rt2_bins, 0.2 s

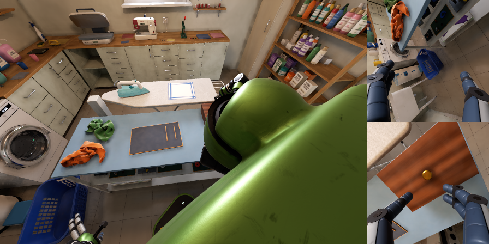R 327 -777 187, 1 -2 -100, -95 -32 0, 59, tips 0 -39 145, 12 37 147, -12 38 147. L 368 250 142, 72 8 -69, -69 -7 -72, 126, tips 0 75 145, 12 -74 147, -12 -74 147. Base. Head -48 52. Camera 82 -59 855, 41 -46 -79, -74 -67 0

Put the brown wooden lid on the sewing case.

0 122 142 135 125 127 128 134 128 128 128 128 128 128 128 128 128 128 128 128 128 128 128 0 128 128 128 128 128 128 128 128 128 128 128 128 128 128
